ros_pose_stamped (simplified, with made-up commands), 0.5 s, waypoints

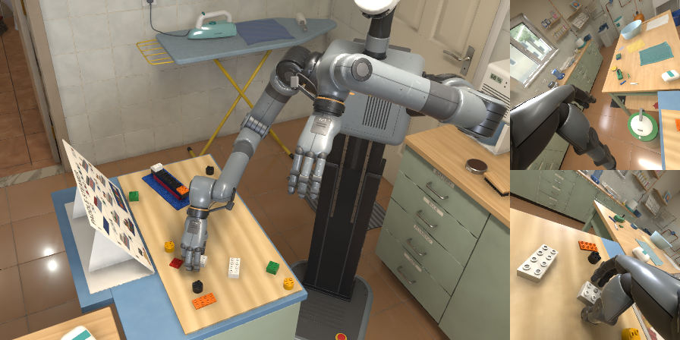R 492 -355 28, 0 1 -100, 99 11 0, 51, tips 17 13 124, 27 81 125, 6 81 125, -13 40 67. L 592 -45 538, 0 0 -100, -100 0 0, 96, tips 17 13 122, 29 -106 123, 6 -107 125, -18 -107 121. Camera 1415 114 1191, -75 -25 -62, -35 93 5
right_pose: {position: {x: 0.4923, y: -0.3553, z: 0.0285}, orientation: {x: -0.667, y: -0.745, z: -0.003, w: 0.004}}
right_gripper: {position: 0.0515}
right_thumb: {thumb_x: 0.0167, thumb_y: 0.0129, thumb_z: 0.1238}
right_index: {index_x: 0.0266, index_y: 0.0806, index_z: 0.1245}
right_middle: {middle_x: 0.0056, middle_y: 0.0811, middle_z: 0.1247}
right_ring: {ring_x: -0.0131, ring_y: 0.0402, ring_z: 0.0672}
left_pose: {position: {x: 0.5925, y: -0.0445, z: 0.5378}, orientation: {x: 0.707, y: -0.707, z: 0.000, w: 0.000}}
left_gripper: {position: 0.0960}
left_thumb: {thumb_x: 0.0169, thumb_y: 0.0126, thumb_z: 0.1220}
left_index: {index_x: 0.0291, index_y: -0.1060, index_z: 0.1235}
left_middle: {middle_x: 0.0056, middle_y: -0.1069, middle_z: 0.1246}
left_ring: {ring_x: -0.0180, ring_y: -0.1070, ring_z: 0.1210}

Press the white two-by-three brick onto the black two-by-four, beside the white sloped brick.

right_pose: {position: {x: 0.4924, y: -0.3552, z: 0.0286}, orientation: {x: -0.667, y: -0.745, z: -0.003, w: 0.004}}
right_gripper: {position: 0.0345}
right_thumb: {thumb_x: 0.0168, thumb_y: 0.0212, thumb_z: 0.1238}
right_index: {index_x: 0.0262, index_y: 0.0711, index_z: 0.1245}
right_middle: {middle_x: 0.0056, middle_y: 0.0713, middle_z: 0.1247}
right_ring: {ring_x: -0.0133, ring_y: 0.0402, ring_z: 0.0668}
